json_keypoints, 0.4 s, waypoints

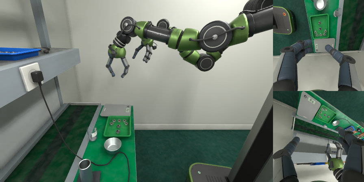R 716 -180 415, 35 36 -87, -71 71 0, 105, tips 0 -61 146, 12 60 147, -12 60 147. L 805 21 357, -4 0 -100, 100 -1 -4, 35, tips 0 27 145, 12 -26 146, -12 -26 146. Camera 620 667 554, 12 -91 -40, -99 -14 4
{"right": {"points": [673.6, -223.0, 518.8, 759.8, -224.3, 414.7, 671.6, -136.1, 415.2], "thumb": [0.0, -61.5, 145.7], "index": [11.5, 60.3, 146.7], "middle": [-11.5, 60.3, 146.7]}, "left": {"points": [808.8, 20.5, 476.6, 832.1, 20.4, 355.7, 777.0, 20.9, 357.6], "thumb": [0.0, 26.6, 145.5], "index": [11.5, -25.7, 146.3], "middle": [-11.5, -25.7, 146.3]}}

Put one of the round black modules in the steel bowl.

{"right": {"points": [673.6, -223.0, 414.6, 759.9, -224.3, 310.4, 671.4, -136.0, 311.0], "thumb": [0.0, -61.8, 145.6], "index": [11.5, 60.7, 146.7], "middle": [-11.5, 60.7, 146.7]}, "left": {"points": [808.2, 21.0, 373.0, 831.6, 21.0, 252.1, 776.5, 21.4, 254.0], "thumb": [0.0, 26.2, 145.7], "index": [11.5, -25.8, 146.2], "middle": [-11.5, -25.8, 146.2]}}
